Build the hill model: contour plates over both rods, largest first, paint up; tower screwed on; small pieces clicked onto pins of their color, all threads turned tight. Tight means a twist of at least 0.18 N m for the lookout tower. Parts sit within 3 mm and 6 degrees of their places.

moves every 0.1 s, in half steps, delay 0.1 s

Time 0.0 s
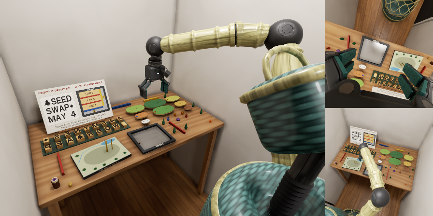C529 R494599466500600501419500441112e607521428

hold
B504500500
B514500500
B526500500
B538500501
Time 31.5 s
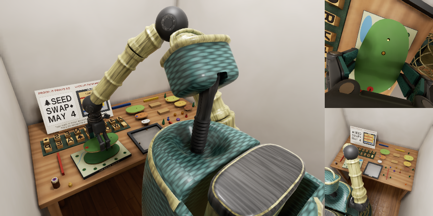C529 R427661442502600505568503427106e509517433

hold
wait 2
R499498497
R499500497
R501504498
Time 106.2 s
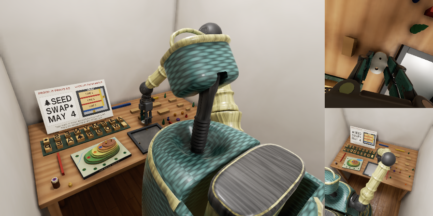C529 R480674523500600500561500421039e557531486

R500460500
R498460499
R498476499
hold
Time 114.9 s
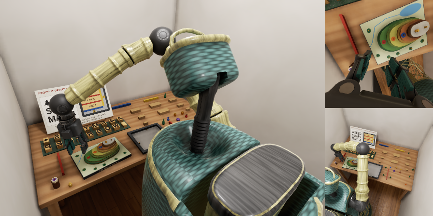C529 R407649414508600503599491513048e499539462

R451490440495458504500e453564522
R454488444495462504500e457562519
R459486451497466505500e461558517
R463484456496470507500e466554515
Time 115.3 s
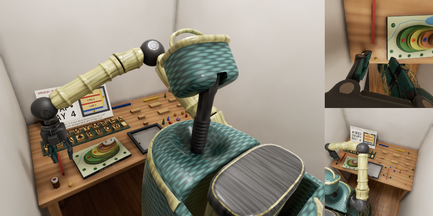C529 R397647402505600503591494541048e489553466

R468484463494476506500e472548514
R473486471495480504500e475542511
R478488478498482503500e480536507
R483490481498486503500e485528506
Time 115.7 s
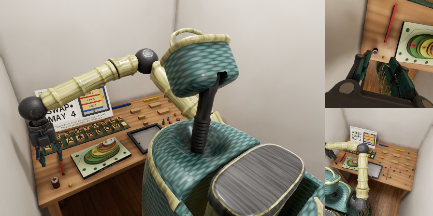C529 R391643395502600501583498556048e483562468

R488492489498492503500e491518504
R494494494e495510502
R499500497
hold
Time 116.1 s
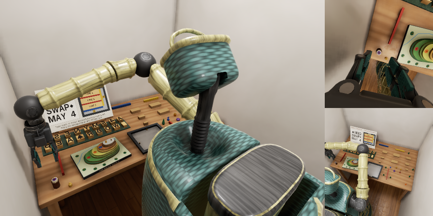C529 R389642394500600500581500559048e482565469

hold
R501526498
R501556498
R498576499e483534506
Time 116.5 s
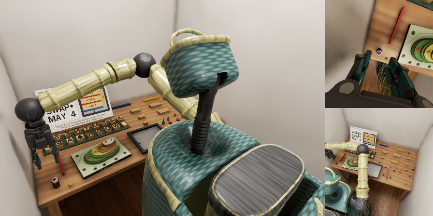C529 R390648393500600500581500559048e481566469

R497576501e482538508
R502568501e485530506
R503550499e490520501
R501532498e493514501
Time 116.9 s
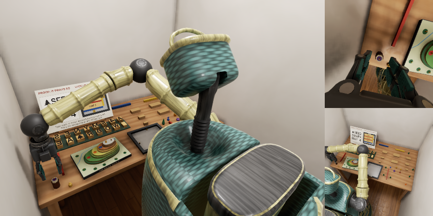C529 R389663393500600500581500559048e477573470

R500518500e496508500
R500508500e497506501
R500504500e500502500
hold
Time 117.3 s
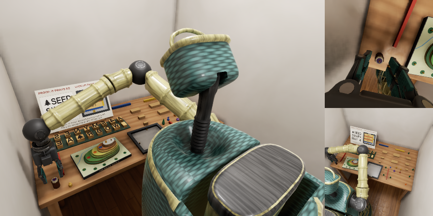C529 R389665393500600500581500559048e477575470

hold
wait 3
R503524499500498500495
R505548498
R505552498e489524503
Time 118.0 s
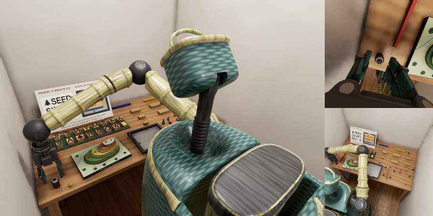C529 R390669393500600500580500559044e476576470

R503536499e492520502
R502518501e496510500
Re498504499
hold
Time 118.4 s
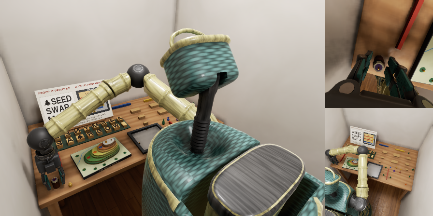C529 R390676393500600500580500560043e475579470

R500500500500500500471
hold
hold
hold
